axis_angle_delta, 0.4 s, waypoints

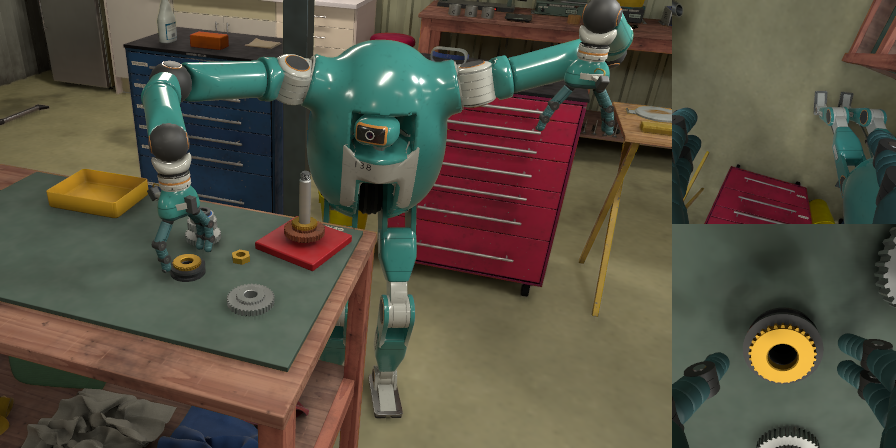R 554 -421 54, 5 6 -100, -83 56 -1, 85, tips 0 -52 146, 12 49 147, -12 50 147. L 327 404 279, -1 0 -100, 0 -100 0, 126, tips 0 75 145, 12 -74 147, -12 -74 147. Base. Camera 1592 -148 698, -88 2 -48, 0 100 4

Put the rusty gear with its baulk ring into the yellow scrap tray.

right position: -3.8 3.8 4.0; rotation: 0.86 -0.51 -0.01 4.9; gripper: 9.6; thumb: 0.0 -0.5 0.0; index: 0.0 0.7 -0.1; middle: 0.0 0.5 0.0
left position: 0.0 0.0 0.0
base: 0.0 0.0 0.0
